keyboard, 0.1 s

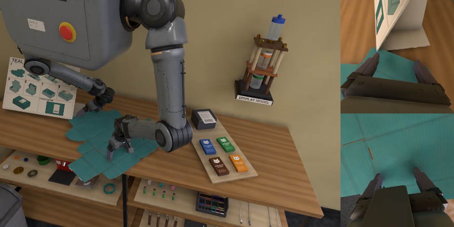R -177 816 806, -18 97 18, 68 -1 73, 90. L -418 787 1084, -69 70 19, 40 15 90, 94. Base. Camera 836, 6 57 82, 99 -10 0

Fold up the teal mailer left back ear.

-
